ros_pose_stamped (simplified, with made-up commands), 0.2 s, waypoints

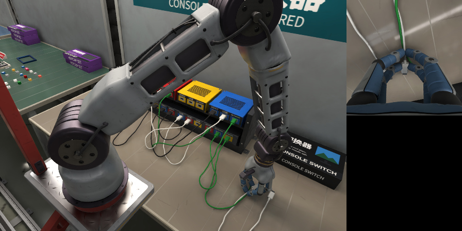R 616 -357 815, 0 0 -100, 39 92 0, 0, tips 19 -5 147, 18 9 147, -18 14 146, -18 -12 146. Base. Camera 66 -386 1481, 66 46 -59, 58 -81 2
pose: {position: {x: 0.6164, y: -0.3567, z: 0.8152}, orientation: {x: -0.199, y: -0.980, z: 0.001, w: 0.001}}
gripper: {position: 0.0000}
thumb: {thumb_x: 0.0188, thumb_y: -0.0050, thumb_z: 0.1471}
index: {index_x: 0.0184, index_y: 0.0089, index_z: 0.1472}
middle: {middle_x: -0.0184, middle_y: 0.0140, middle_z: 0.1459}
ring: {ring_x: -0.0184, ring_y: -0.0116, ring_z: 0.1455}
base: {forward: 0.0000, left: 0.0000, turn_left: 0.000}

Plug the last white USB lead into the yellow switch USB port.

pose: {position: {x: 0.6158, y: -0.3566, z: 0.8118}, orientation: {x: -0.199, y: -0.980, z: 0.001, w: -0.001}}
thumb: {thumb_x: 0.0185, thumb_y: 0.0366, thumb_z: 0.1121}
index: {index_x: 0.0184, index_y: -0.0446, index_z: 0.0949}
middle: {middle_x: -0.0184, middle_y: -0.0386, middle_z: 0.1003}
ring: {ring_x: -0.0184, ring_y: 0.0391, ring_z: 0.1001}
